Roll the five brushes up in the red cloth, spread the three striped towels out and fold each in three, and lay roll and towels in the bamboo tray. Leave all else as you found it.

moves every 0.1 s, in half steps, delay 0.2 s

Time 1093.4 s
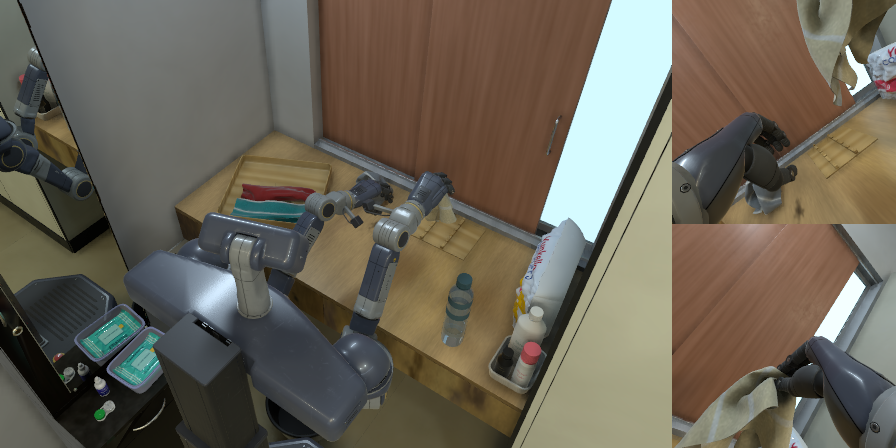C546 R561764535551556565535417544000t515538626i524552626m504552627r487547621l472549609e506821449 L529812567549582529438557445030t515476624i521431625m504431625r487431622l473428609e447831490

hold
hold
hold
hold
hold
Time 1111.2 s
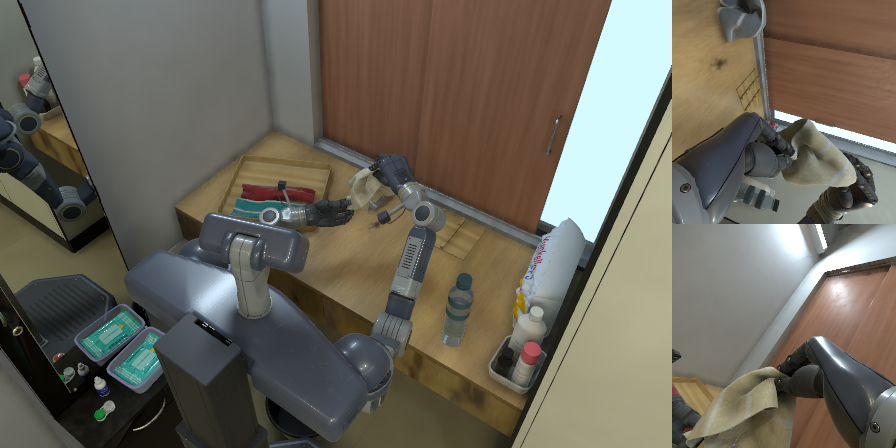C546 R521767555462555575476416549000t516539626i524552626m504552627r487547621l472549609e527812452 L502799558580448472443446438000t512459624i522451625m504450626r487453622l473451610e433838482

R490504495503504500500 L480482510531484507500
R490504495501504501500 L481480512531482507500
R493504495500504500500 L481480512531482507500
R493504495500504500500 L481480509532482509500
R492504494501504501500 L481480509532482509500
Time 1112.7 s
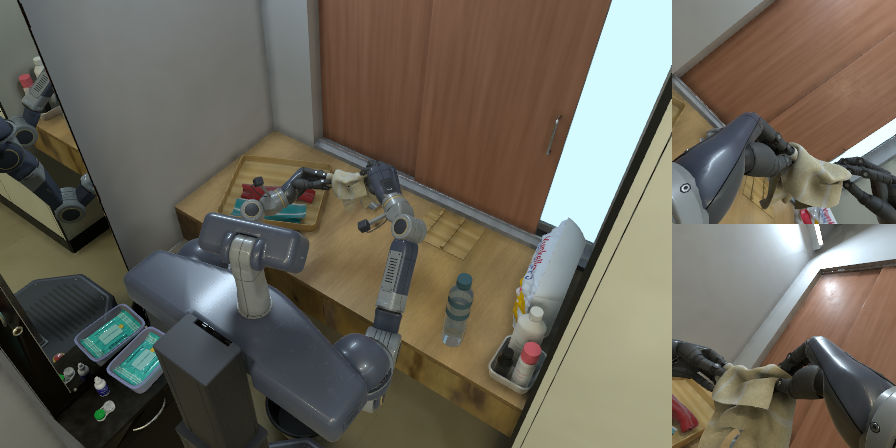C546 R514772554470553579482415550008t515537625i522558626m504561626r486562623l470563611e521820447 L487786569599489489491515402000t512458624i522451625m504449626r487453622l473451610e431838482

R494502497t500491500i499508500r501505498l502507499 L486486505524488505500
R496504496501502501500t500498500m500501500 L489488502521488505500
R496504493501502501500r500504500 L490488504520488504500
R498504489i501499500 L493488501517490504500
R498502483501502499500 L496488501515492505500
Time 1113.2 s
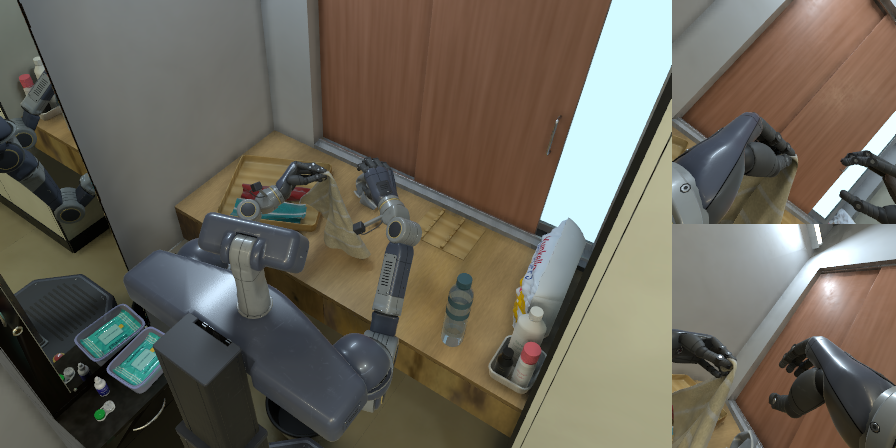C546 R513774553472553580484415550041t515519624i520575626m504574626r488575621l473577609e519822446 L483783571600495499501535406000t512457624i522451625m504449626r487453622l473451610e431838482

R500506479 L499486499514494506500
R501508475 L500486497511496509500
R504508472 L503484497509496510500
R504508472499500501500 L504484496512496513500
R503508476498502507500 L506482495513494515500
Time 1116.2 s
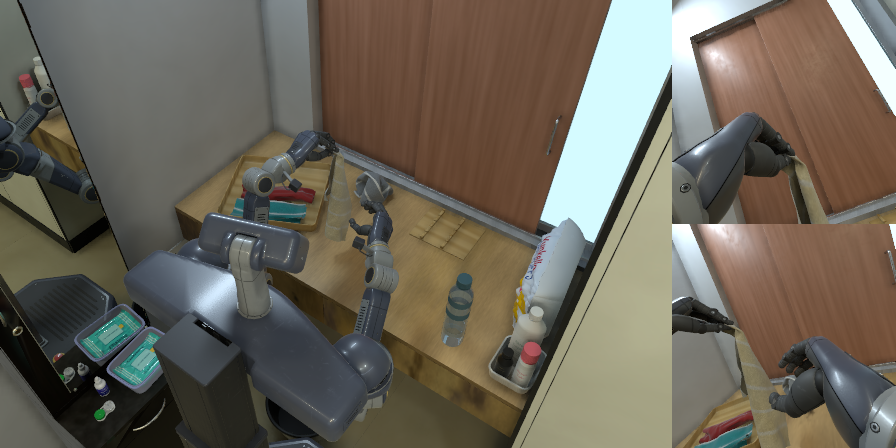C546 R510794539445529578568461562040t515519624i521574626m504574626r487575621l473577609e501838423 L492761570571551548470584455000t512457624i522452625m503448626r487453622l473451610e436826503

R498518491493506528500 L507484493514494512500
R498518491492506526500 L507484493512496511500
R496516493493504525500 L506488495509496510500
R496512493495504524500 L504492496505498506500
R498512491495504521500
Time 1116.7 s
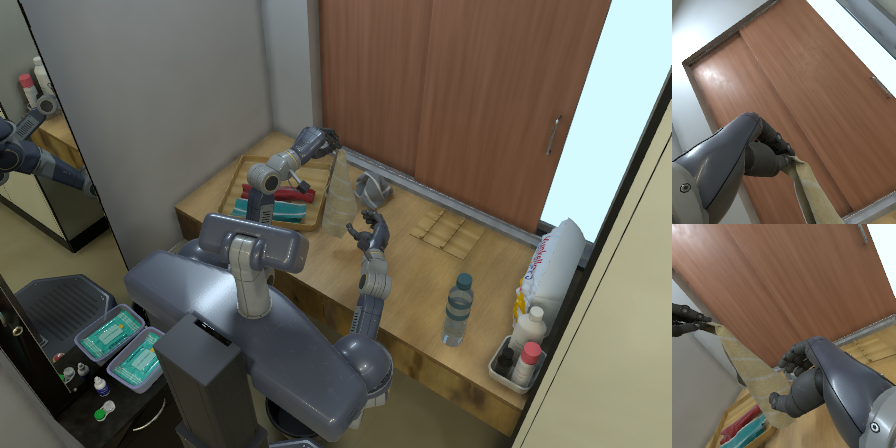C546 R509799537443520579578483560040t515519624i521574626m504574626r487575621l473577609e499839419 L494757569563553557463585462000t511456624i522452625m503448627r487453622l473451610e437824506

R498512491495504518500
R497510494495504515500
R499504496498502510500
hold
R500498497500500500500
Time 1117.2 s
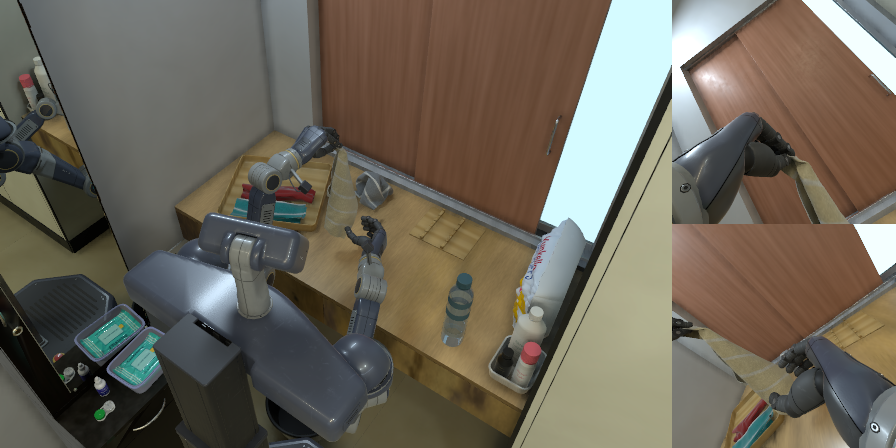C546 R509802536442513581581500558040t515519624i521574626m504574626r487575621l473577609e497839417 L494757569561553558461585463000t511456624i522452625m503448627r487453622l473451610e437823507

hold
hold
hold
hold
hold
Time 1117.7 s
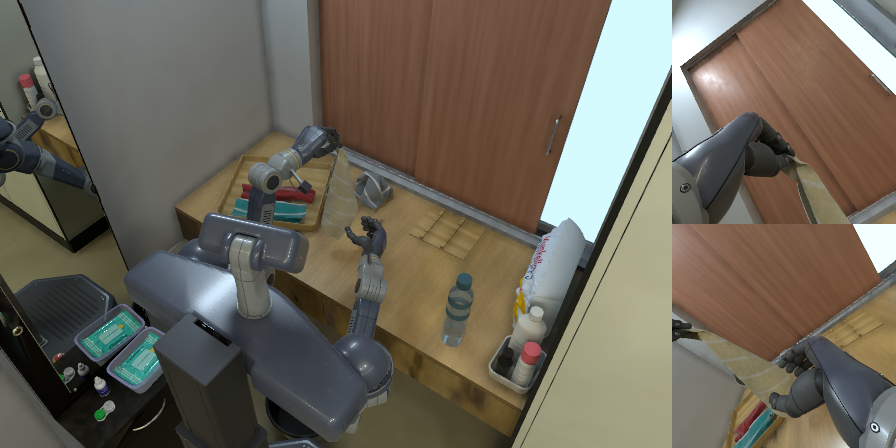C546 R509802536443513581581500558040t515519624i521574626m504574626r487575621l473577609e497839417 L494757569561553558461585463000t511456624i522452625m503448627r487453622l473451610e437823507

hold
hold
hold
hold
hold
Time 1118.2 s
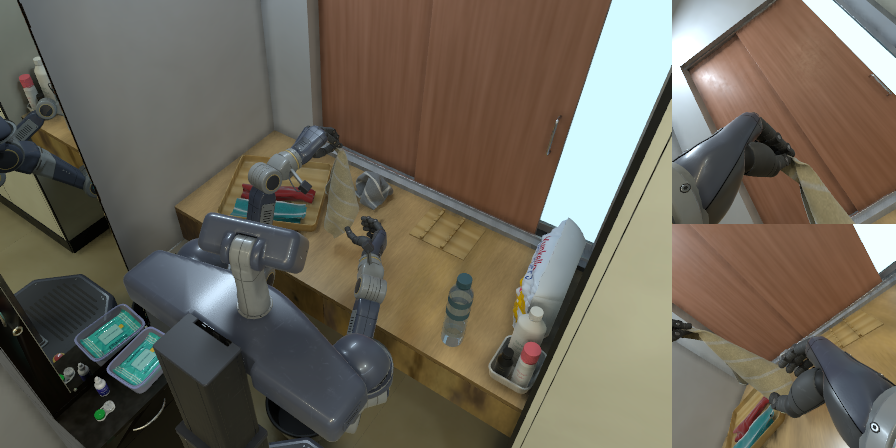C546 R509802536442513581581500558040t515519624i521574626m504574626r487575621l473577609e497839417 L494757569561553558461585463000t511456624i522452625m503448627r487453622l473451610e437823507

hold
hold
hold
hold
R499500499t500504500i500495500m500495500r500496500l500497500 L502498496501496501500
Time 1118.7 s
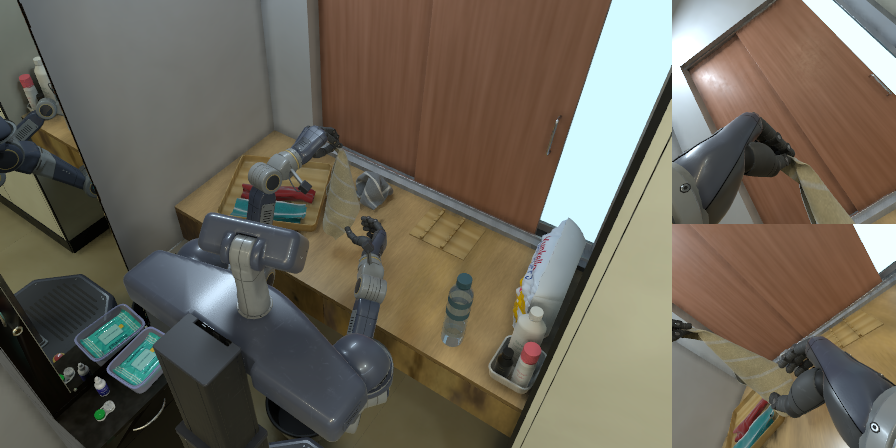C546 R509802536442513581581500558040t515519624i521574626m504574626r487575621l473577609e497839417 L494757569561553558461585463000t511456624i522452625m503448627r487453622l473451610e437823507

R499500501500502500500t500505500r500495500l500496500 L503496497501492501500
R498498504500504500500t500501500i500498500m500499500l500495500 L506496497500488500500
R498498504501504501500t500507499i499496499m500498499 L506496497500486500500
R498498504501504501500t500502500i500499500m500499500 L506496497500486500500
R498498504500504500500t500506499i500496499m500497499 L507494499500486500500
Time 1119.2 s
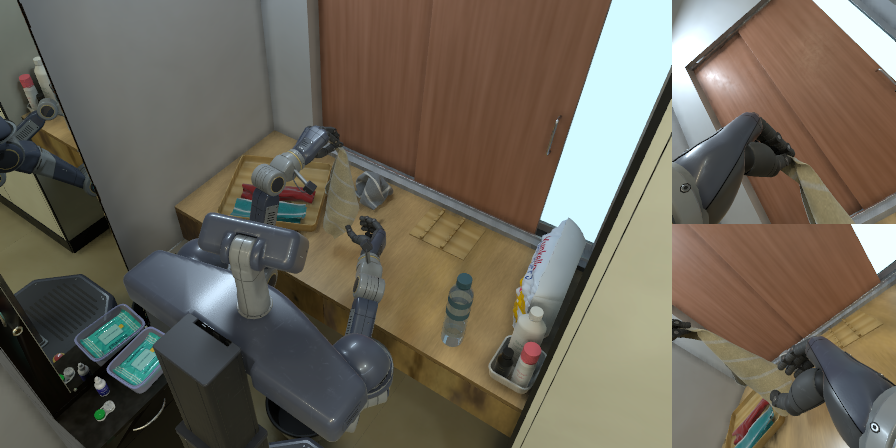C546 R508802537444513582583501556033t515523624i521570626m504571625r487570621l473572609e496839417 L495756570556554563464584460000t512456624i522452625m503448627r487453622l473451610e440823506

R498498504501504499500t500499500i500501500m500500501 L509494498500484500500
R497498506503504500500m500501500 L509496498501482501500
R497498506501506501500m500501500 L507494499503482500500
R497498506500506500500 L507494499501482499500
R497498506501506501500 L509494498500482500500
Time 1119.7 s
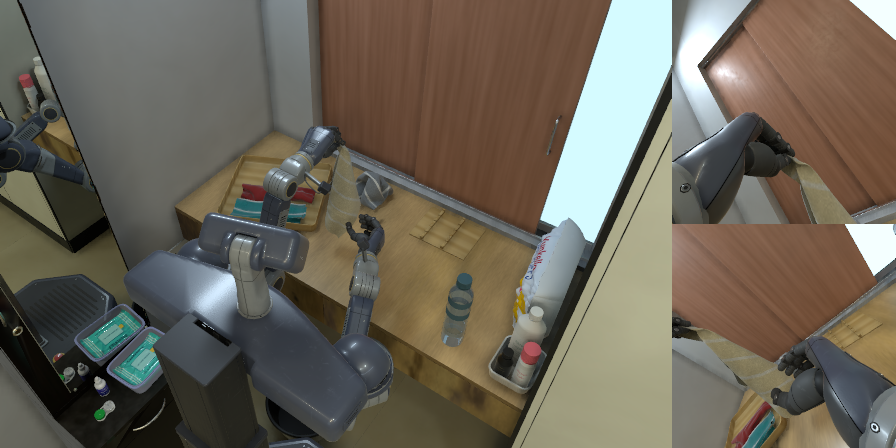C546 R508802540448512584585500553029t515525624i521569625m504570625r487570621l473572609e494838418 L497755571546553571471585455000t512456624i522452625m503448626r487453622l473451610e445822504

R498500507501506501500 L509494498500480500500
R497500506500506500500 L510494499500480500500
R497498506501506499500 L511494501500480500500
R497496508503506500500 L508494500501478501500
R497498508501506501500 L508496500501478501500
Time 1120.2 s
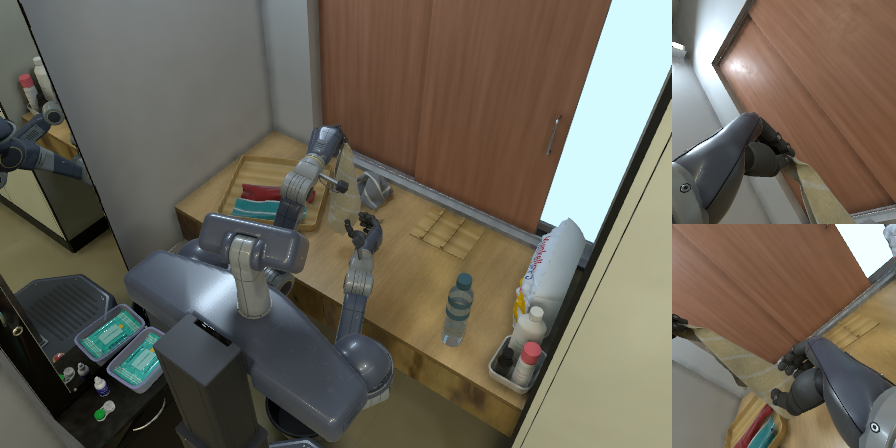C546 R507802542452511587588500548030t515525624i521569625m504569625r487570621l473572609e491838420 L499754572532554578480584451000t512456624i522452625m503448626r487453622l473451610e452821502

R497500506501504501500 L508494500500480500500
R497498506501504501500 L510494499500482500500
R498498507500506500500 L509494498500480500500
R497498506500506500500 L507494499501480499500
R497498506501506501500 L508494500500482500500
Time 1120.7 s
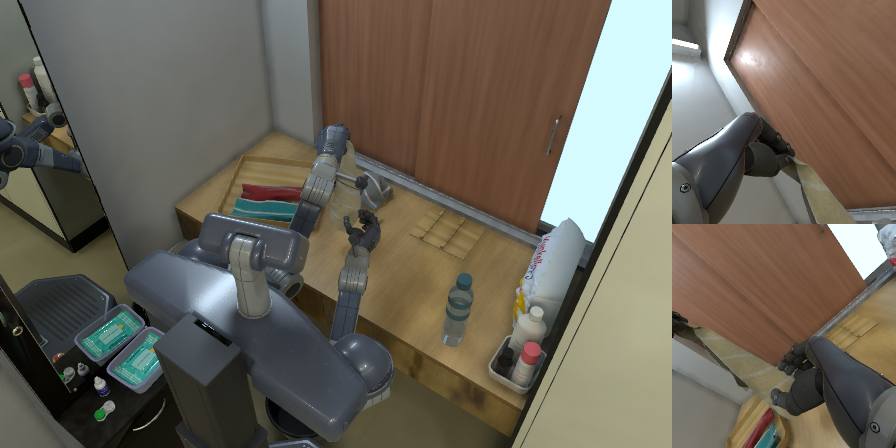C546 R507801545457510590590501543030t515525624i521569625m504569625r487570621l473572609e488836421 L501753572516554583489584447000t512456624i522452625m503448626r487453622l473451610e458818501

R495498507503504500500 L508496500501484501500
R498498507501504499500 L508496500501484501500
R498498504500504500500 L506496500500484500500
R497498503501504501500e480490507 L506494500500486500500
R498498504501504501500e480490507 L504494499500486500500
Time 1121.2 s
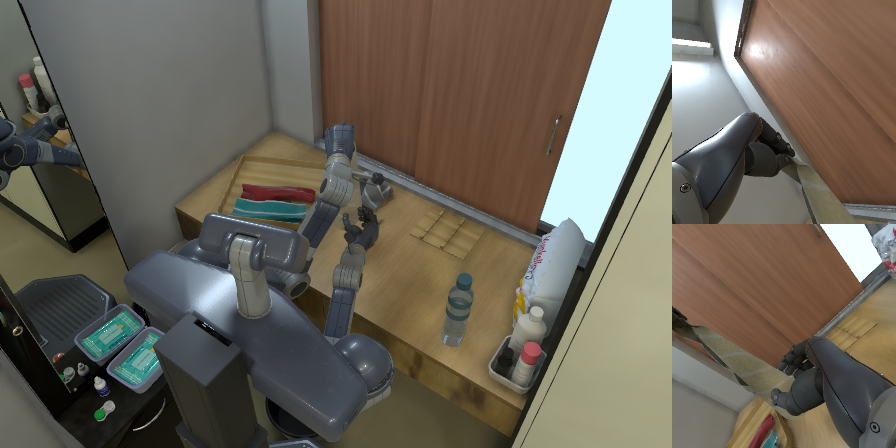C546 R507801547460509591592500540030t515525624i521569625m504569625r487570621l473572609e485835423 L502753573504553585497585447000t512456624i522452625m503448626r487453622l473451610e462815500

R497498503500504500500 L504496499500488500500
R499498501500504500500 L504496499501490499500
hold
hold
hold
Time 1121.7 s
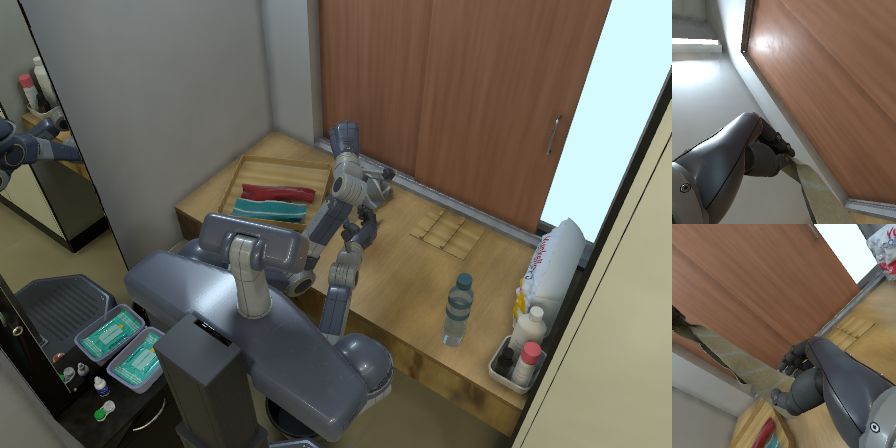C546 R506801548463508593593501537030t515525624i521569625m504569625r487570621l473572609e480833424 L503752574495553585503585447000t512456624i522452625m503448626r487453622l473451610e465812500

hold
hold
hold
hold
hold
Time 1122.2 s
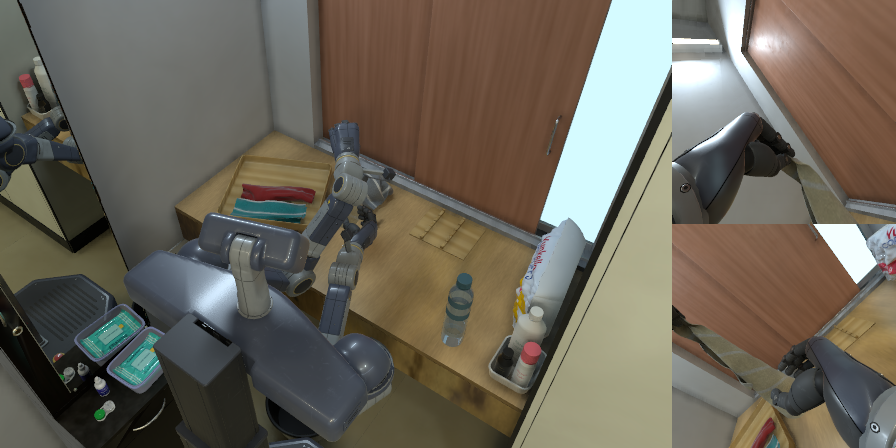C546 R506801548464508593593501537030t515525624i521569625m504569625r487570621l473572609e480833424 L503752574495553585503585447000t512456624i522452625m503448626r487453622l473451610e465812500

hold
hold
hold
hold
hold
hold
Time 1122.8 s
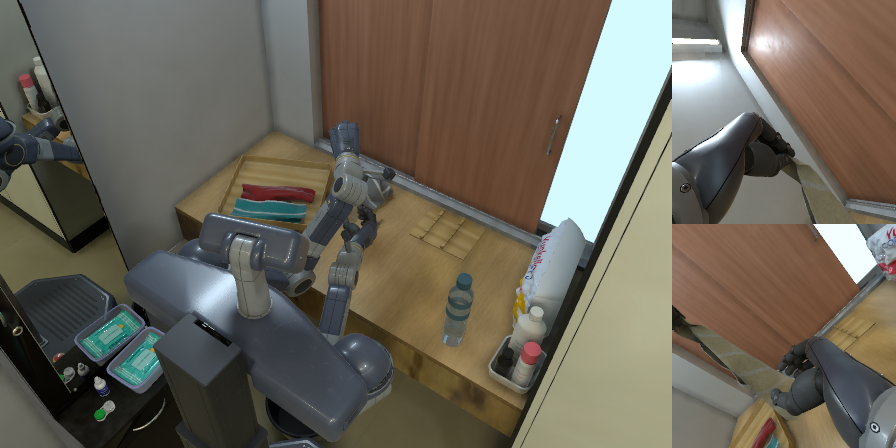C546 R506801548463508593593501537030t515525624i521569625m504569625r487570621l473572609e480833424 L503752574495553585503585447000t512456624i522452625m503448626r487453622l473451610e465812500

hold
hold
hold
hold
hold
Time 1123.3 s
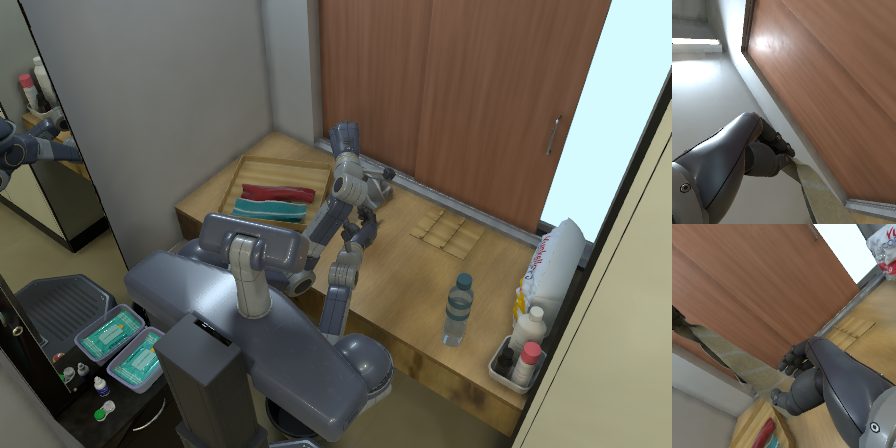C546 R506801548463508593593501537030t515525624i521569625m504569625r487570621l473572609e480833424 L503752574495553585503585447000t512456624i522452625m503448626r487453622l473451610e465812500

hold
Re515506502
Re531510502
Re535512500
Re537510502
Re537508502
Re535506500
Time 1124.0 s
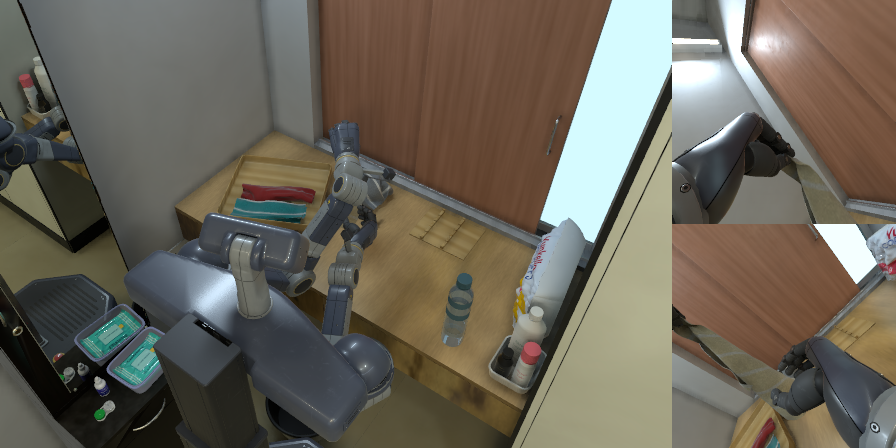C546 R506801548464508593593501537030t515525624i521569625m504569625r487570621l473572609e488835424 L503752574495553585503585447000t512456624i522452625m503448626r487453622l473451610e465812500

Re534506502
R499498501e531504504
R495494513e516498515
R490492525503498500500
R486488532
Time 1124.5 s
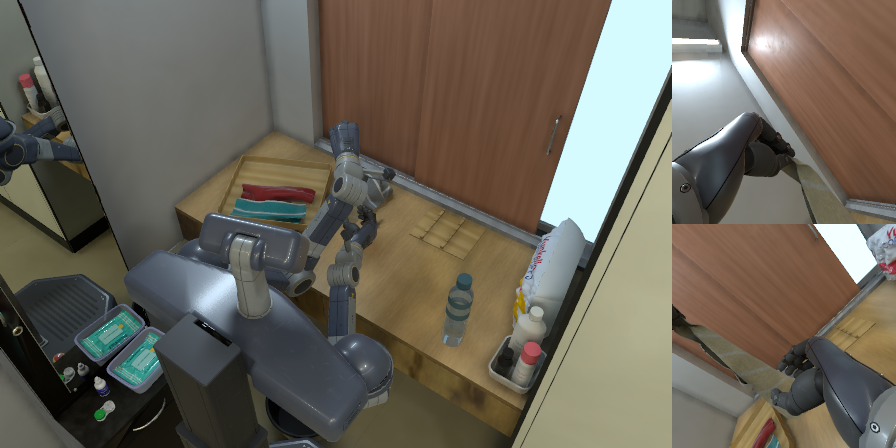C546 R506801550464508593593501537030t515525624i521569625m504569625r487570621l473572609e495836425 L503752574495553585503585447000t512456624i522452625m503448626r487453622l473451610e465812500

R486488532501498501500
R484488530501498501500
R486488529503498500500
R486490529503498500500
R487492528501498501500
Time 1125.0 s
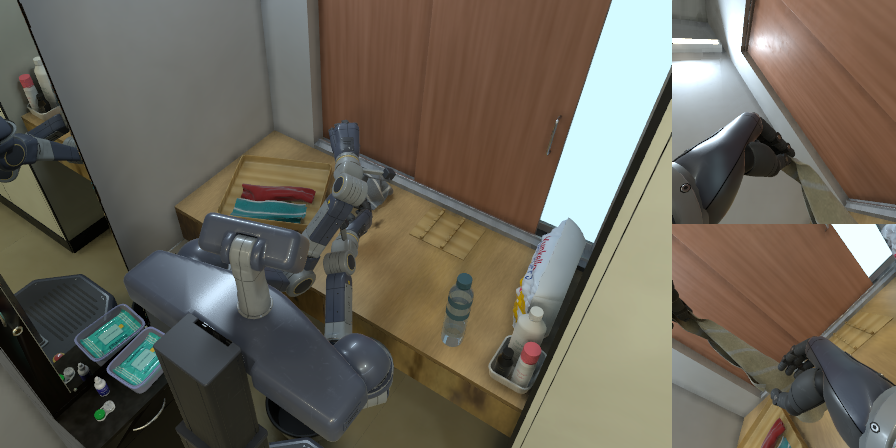C546 R502798559461506592592500539030t515525624i521569625m504569625r487570621l473572609e493832433 L503752574495553585503585447000t512456624i522452625m503448626r487453622l473451610e465812500

R490494522501498501500
R491494517
R491498514
R489498512
R491500511
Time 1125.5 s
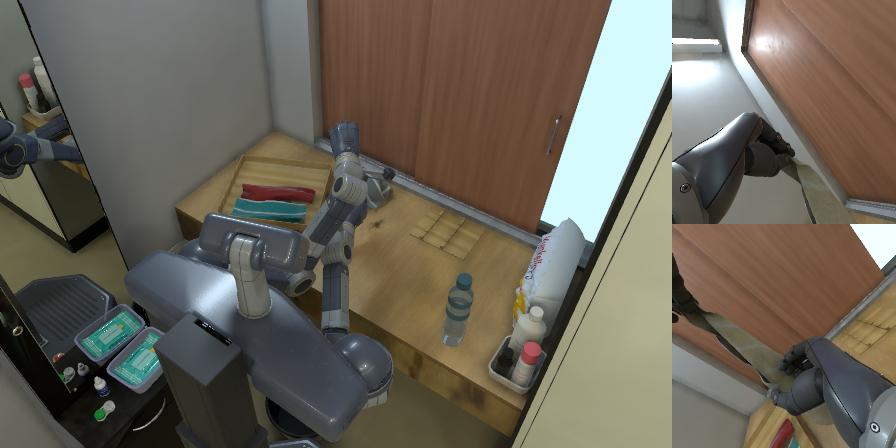C546 R499797566460505592592501540030t515525624i521569625m504569625r487570621l473572609e491828438 L503752574495553585503585447000t512456624i522452625m503448626r487453622l473451610e465812500

R491498508
R494498503
hold
hold
hold
